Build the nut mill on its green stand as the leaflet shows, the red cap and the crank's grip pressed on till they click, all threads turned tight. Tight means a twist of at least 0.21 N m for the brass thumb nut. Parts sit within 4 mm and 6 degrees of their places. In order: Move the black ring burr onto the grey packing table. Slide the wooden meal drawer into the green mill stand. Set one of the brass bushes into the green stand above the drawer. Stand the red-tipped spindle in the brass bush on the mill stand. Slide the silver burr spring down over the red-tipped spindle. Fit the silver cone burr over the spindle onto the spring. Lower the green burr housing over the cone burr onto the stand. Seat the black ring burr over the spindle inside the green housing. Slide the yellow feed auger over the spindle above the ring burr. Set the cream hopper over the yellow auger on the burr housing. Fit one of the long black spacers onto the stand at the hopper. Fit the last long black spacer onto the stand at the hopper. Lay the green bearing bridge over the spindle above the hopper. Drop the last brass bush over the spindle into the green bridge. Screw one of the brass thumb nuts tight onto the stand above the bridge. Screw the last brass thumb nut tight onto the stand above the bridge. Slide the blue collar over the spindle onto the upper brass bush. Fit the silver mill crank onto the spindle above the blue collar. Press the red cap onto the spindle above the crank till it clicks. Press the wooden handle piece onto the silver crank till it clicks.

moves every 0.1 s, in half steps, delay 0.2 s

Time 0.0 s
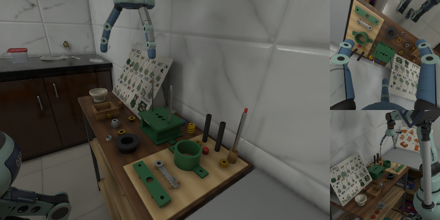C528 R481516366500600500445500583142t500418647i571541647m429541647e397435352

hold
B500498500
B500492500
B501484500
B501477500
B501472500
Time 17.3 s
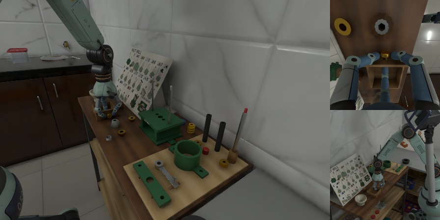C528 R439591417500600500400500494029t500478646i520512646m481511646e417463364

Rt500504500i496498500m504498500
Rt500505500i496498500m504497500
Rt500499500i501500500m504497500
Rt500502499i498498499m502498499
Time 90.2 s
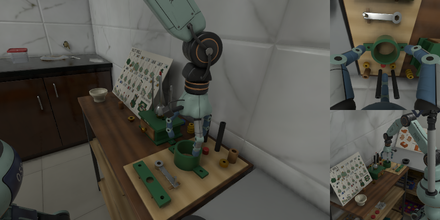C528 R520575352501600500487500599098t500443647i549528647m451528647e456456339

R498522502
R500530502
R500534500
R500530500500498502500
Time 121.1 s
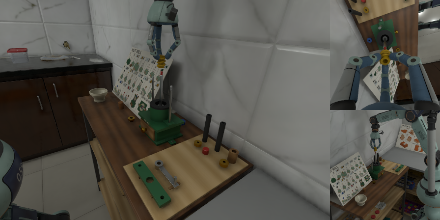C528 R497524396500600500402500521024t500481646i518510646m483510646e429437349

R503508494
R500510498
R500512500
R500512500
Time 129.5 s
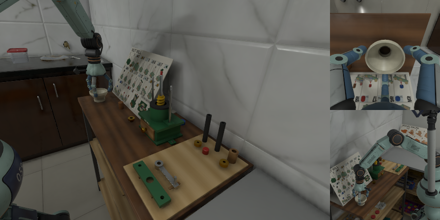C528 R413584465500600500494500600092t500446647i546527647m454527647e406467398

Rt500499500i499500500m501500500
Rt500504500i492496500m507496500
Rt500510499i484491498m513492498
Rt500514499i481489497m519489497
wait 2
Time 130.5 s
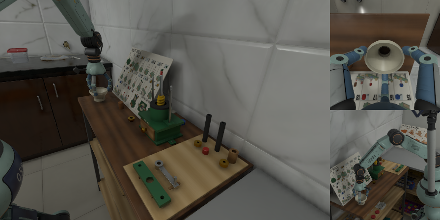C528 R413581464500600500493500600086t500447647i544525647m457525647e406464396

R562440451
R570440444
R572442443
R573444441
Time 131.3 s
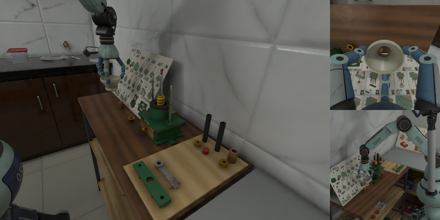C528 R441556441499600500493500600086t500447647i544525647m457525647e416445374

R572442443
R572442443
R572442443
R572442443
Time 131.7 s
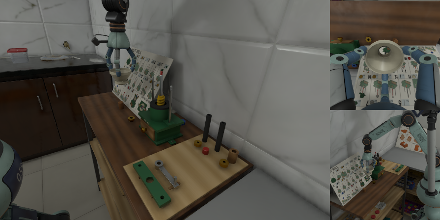C528 R457544429499600500493500600086t500447647i544525647m457525647e419439363

R572444443
R575442441
R572444443
R572442445
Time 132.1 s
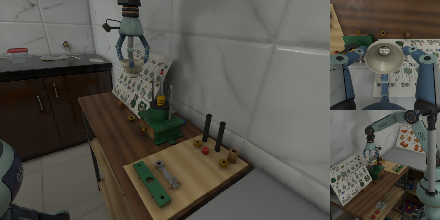C528 R473531416499600500494500600086t500447647i544525647m457525647e421436355

R572442443
R570448444
R565466447
R558486454
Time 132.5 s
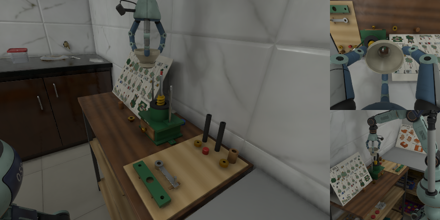C528 R488519403499600500494500600086t500447647i544525647m457525647e424435349

R541514469
R524538482
R510558492
R503570496
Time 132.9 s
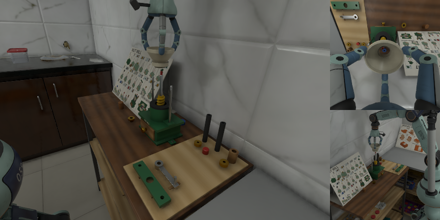C528 R497521396499600500494500600086t500447647i544525647m457525647e428437348

R500574500
R500570500
R500554500
R500536500
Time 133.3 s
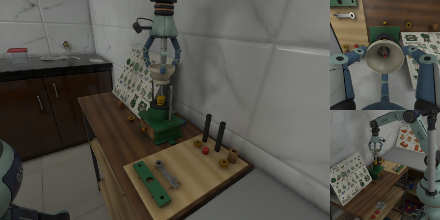C528 R498537395499600500494500600086t500447647i544525647m457525647e432440351

R500518500
R498506500
hold
hold
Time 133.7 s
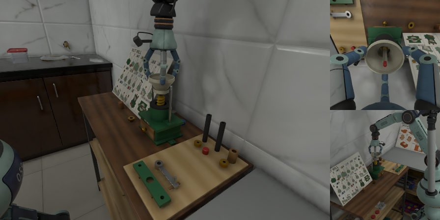C528 R498542395499600500494500600086t500447647i544525647m457525647e433441352

hold
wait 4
R500510500
R500520500
R500530500
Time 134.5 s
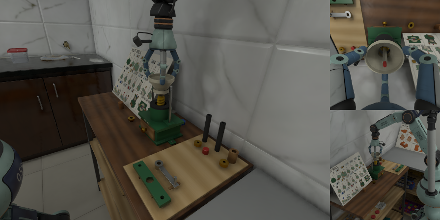C528 R498543395500600500494500600086t500447647i544525647m457525647e434441352

R502536498498500498500
R502532498
R500522500500500500500
R498510500
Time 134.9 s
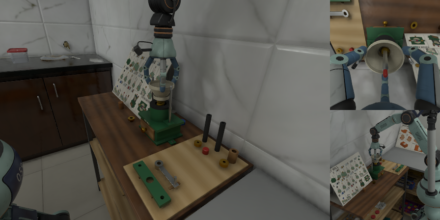C528 R498550395500600499494501600086t500447647i544525647m457525647e436443353

hold
hold
hold
R500500500
R500502500
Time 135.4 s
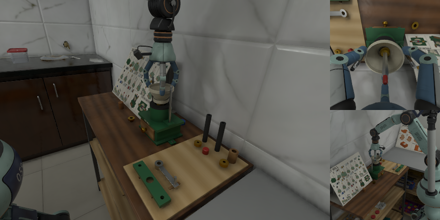C528 R498551395500600499494501600086t500447647i544525647m457525647e436444354

R500504500
R500504500
R500504500m517489497
R500504500
R500506500
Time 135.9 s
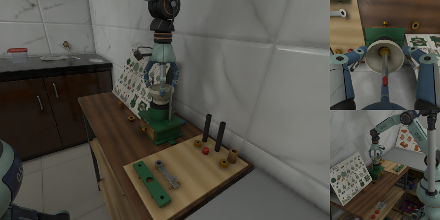C528 R498552395500600499494501600086t500447647i544525647m457525647e436444354

R500508500
R500506500
R500502500
hold
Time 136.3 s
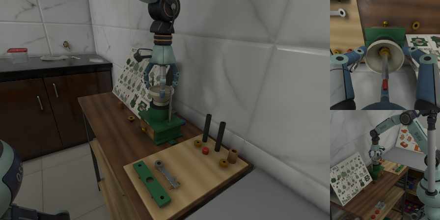C528 R498554395500600499494501600086t500447647i544525647m457524647e437445354

hold
R500500500t500507499i491495499m509495499
Rt500501500i500500501m500500501
Rt500498500i502501500m498501500
Rt500496500i504502500m497502500
Rt500493500i507504499m493504499
Rm494504500
Rt500498500i503502500
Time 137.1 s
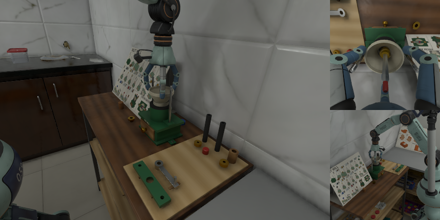C528 R498554395500600499494501600093t500444647i547526647m454526647e437445354

Rt500501500i501501500
hold
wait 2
R500484500
R500464500
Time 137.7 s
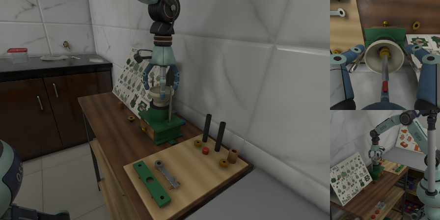C528 R498554395500600499494501600102t500441647i551529646m449529647e437445354

R500440500
R500420500
R507414497
R520420494500506500500t500507500i494497500m505498500
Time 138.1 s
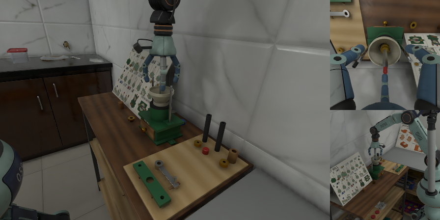C528 R498541395500600499494501600102t500441647i551529646m449529647e433441352

R548446483500524500500t500513500i489494500m510495500
R572480473500542500500i489494500m510495500
R586518468500548500500i489494500m510494500
R588542468500548500500t500504500i490494500m510494500
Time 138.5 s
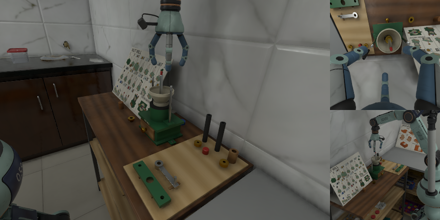C528 R507530392500600499510501599083t500452647i542524646m457525647e436442350

R581558469500544500500t500511500i490494500m510494500
R577566472500540498500t500512500i490494500m511494500
R575570472500540498500t500512500i490494500m511494500
R572570473500538498500t500512500i490494500m511493500
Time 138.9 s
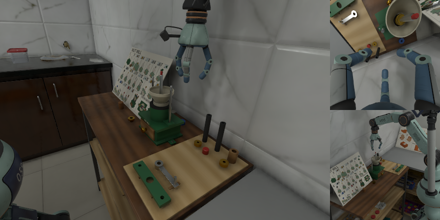C528 R525541385500600499543501590058t500462647i531518647m468519647e450454350

R563568478500534498500t500502499i498499499m503498499
R550564483500526498500t500507498i492496497m508495497
R529552489500516498500t500502500i498499500m503499499
R509534496t500507499i493496498m508495498
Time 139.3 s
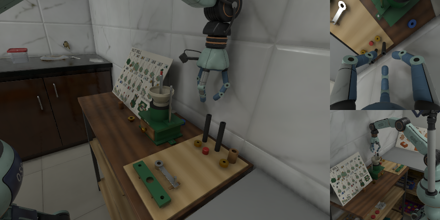C528 R539556379500600499564501577038t500471646i523513645m477513646e461468350

R500516500t500509497i489494496m511493495
Rt500501500i500500501m500500501
Rt500503499i496498499m503498499
R500500500t500497502i507504503m493504503
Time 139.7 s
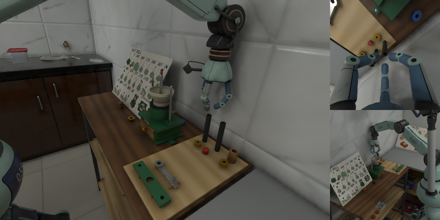C528 R540560379500600500566500575019t500479644i514508643m486508643e463470350

Rt500498502
Ri505503502
Rm497502501
Rm499501501
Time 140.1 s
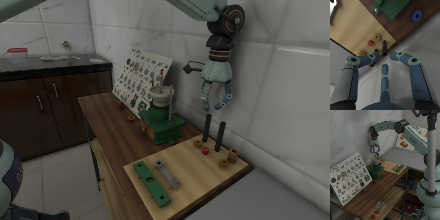C528 R540560379500600500566500575031t500476647i520512646m480511646e462470350

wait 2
R502510498
R502522498
R502532498
R502536498
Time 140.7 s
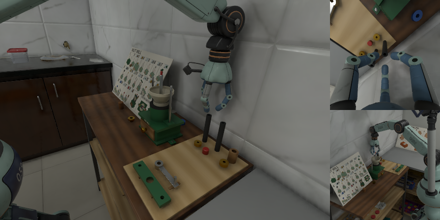C528 R540563379500600500566500575032t500476647i520512646m479512647e463471350

R502532498502500500500
R500524500t500505500i496498500m505497500
hold
R500502500t500505500i496498500m505497500
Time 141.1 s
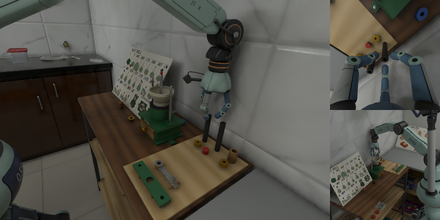C528 R541569379500600500566500575030t500477647i520512646m480512647e465475351

Rt500505500i496497500m505497500
Rt500505500i496497500m505497500
Rt500505500i496497500m505497500
Rt500505500i496498500m505497500
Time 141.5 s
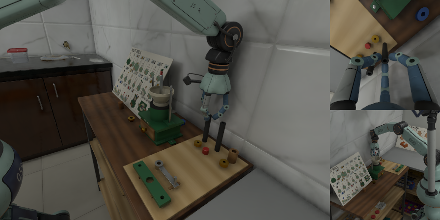C528 R540570379500600500566500575017t500484647i515509647m486508647e465475351

Rt500504498i496498498m505497497
Rt500509495i488493493m512493492
Rt500514492i482489488m518489487
Rt500515492i481489488m518489488
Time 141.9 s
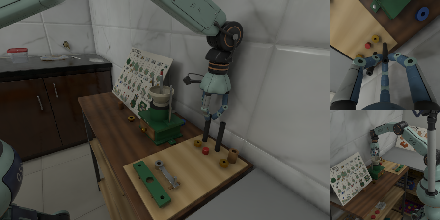C528 R540570379500600500566500575013t500486647i514508647m488507647e465475351

Rt500514492
Rm518491489
hold
hold
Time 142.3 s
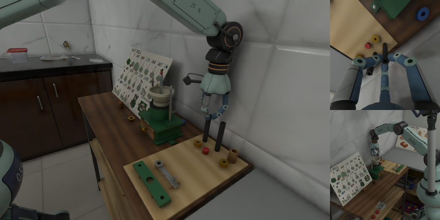C528 R540570379500600500566500575011t500487646i513508646m489506646e465475351

R500484500
R500464500
R495442503
R489426512500498500500
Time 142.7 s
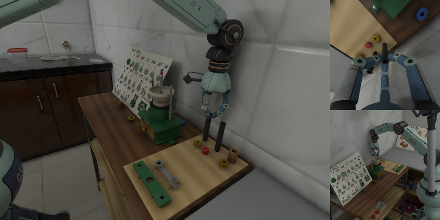C528 R541566379500600501566499575011t500487646i513508646m489506646e464473350

R473424535500494500500
R456432557500490500500
R446436567500490502500
R444436569500490502500
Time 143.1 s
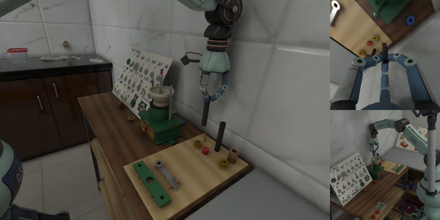C528 R535551386501600501563499578011t500487646i513508646m489506646e458465352

R441436562500488500500
R436432555500488500500t500513493m518492489
R432430546500490502500
R425430538500490502500
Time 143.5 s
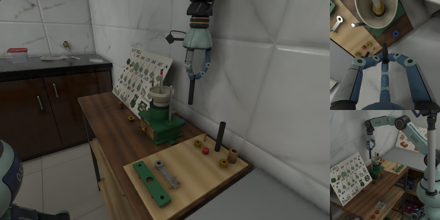C528 R522536399501600500556499583011t500487646i513508646m489506646e448456356

R423430528500488500500
R421428519500488500500
R422438513502490502500
R427448510502492502500
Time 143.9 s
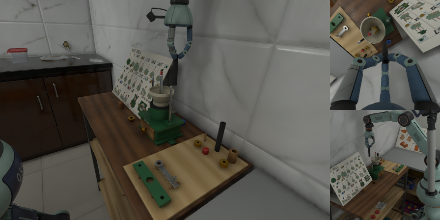C528 R506521406501600500549499587011t500487646i513508646m489506646e436445356

R444470505500494502500
R461488501500496502500
R482498499
R496500499500498500500
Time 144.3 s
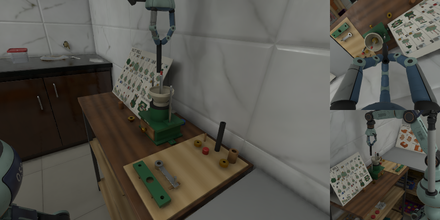C528 R493514408500600501545499590011t500487646i513508646m489506646e427438352

R500500500
hold
R500500500
hold
hold
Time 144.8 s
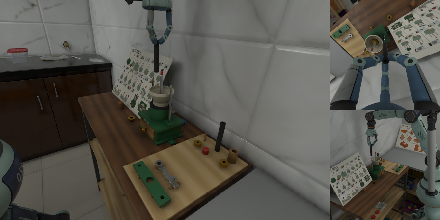C528 R492514408500600501544499590011t500487646i513508646m489506646e426437352

Ri481488487m518492489
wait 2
R498502500
R496506499500500502500
R494508499502500502500
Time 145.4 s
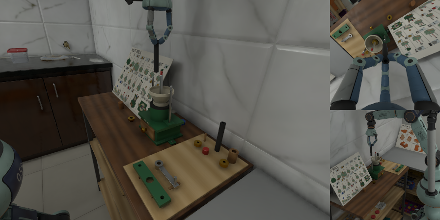C528 R492514408500600501544499590011t500487646i514507646m490507646e426437352

R493508497
R493506497502500500500
R492508498502500502500
R494508499
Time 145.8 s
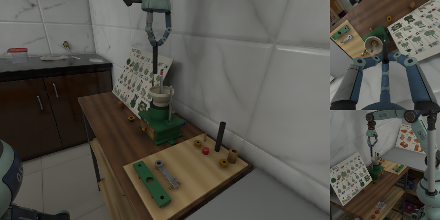C528 R491515407499600501544499590011t500487646i514507646m490507646e426437351

R498508500
R498508500t501513493i480490487m517492490
R498508500
hold
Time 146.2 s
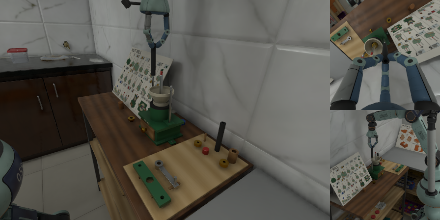C528 R490517407498600502544499590011t500487646i514507646m490507646e426436351

R500504500
R500506500
R500508500
R500510500
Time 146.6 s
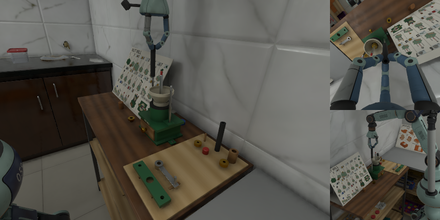C528 R490518407498600502544499590011t500487646i514508646m490507646e426437351

R502508500
hold
R500500500
hold
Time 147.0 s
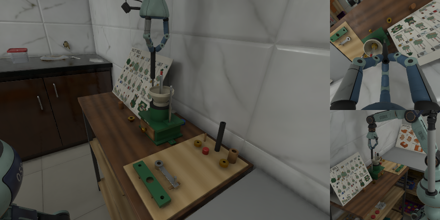C528 R490520407498600502544499590011t500487646i514508646m490507646e426437352

Rt501512493
R500508500
R500520500t501512493i480489487
R500538500t501512494
R500556500
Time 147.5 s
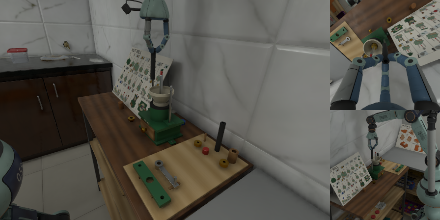C528 R490522407498600502544499590011t500487646i514508646m490507646e427437352

R500578500
R502588500t501512494m515495492
R502590500t501512494m515497493
R500584500t501512494
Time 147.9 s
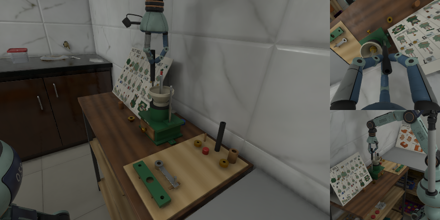C528 R490534407498600502544499590010t500488645i514509646m491504644e429439354

R500574500t501512495i480486487
R500542500t501512495
R498522500t501506497i489493494m508499497
Rt500500499i499500500m500499500
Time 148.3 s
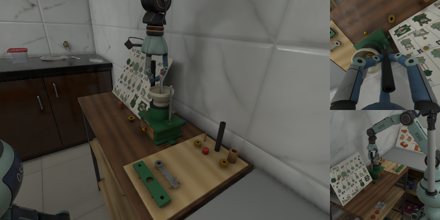C528 R490549407498600502544499590011t500488646i514509646m490504645e433443357

Rt500498499i502501500m498501500
Rt500496500i503502500m497502500
Rt500494500i505502500m494505500
Rt500494501m493506501
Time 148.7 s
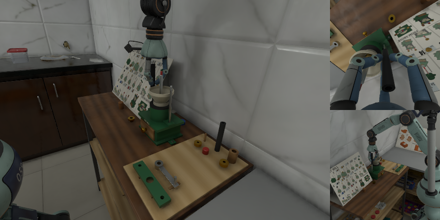C528 R490550407498600502544499590017t500484646i516511646m487505646e433444357

Ri501499500m495504501
hold
hold
Ri500499500
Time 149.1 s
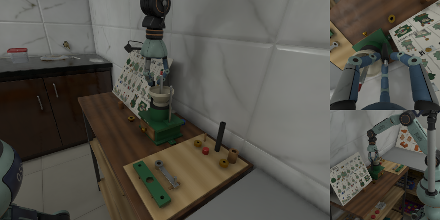C528 R490550407498600502544499590026t500479647i519511646m482510646e433444357

Rm500501500
hold
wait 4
R500484500
R502464500
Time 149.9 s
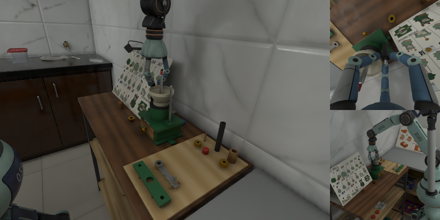C528 R490550407498600502544499590027t500479647i518510646m482511646e433444357

R507438497
R512418490500502500500t500497500i502502500m497501500
R521408484500504500500
R532408480500504500500i502501500m498501500
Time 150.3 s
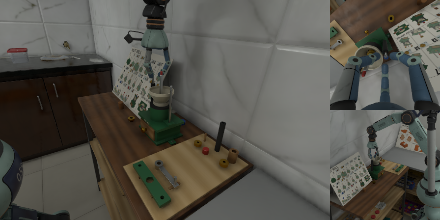C528 R491538406498600502544499590028t500478647i519511646m481511646e430440354

R544432472500506500500
R554464464498506500500
R568504454498508500500
R577532450498510500500
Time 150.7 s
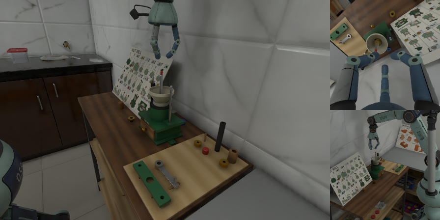C528 R500523400499600502548499588032t500476647i521512646m479512646e431439351

R579546448498510500500
R577552448498510498500
R578554446500510498500
R578552446500510498500
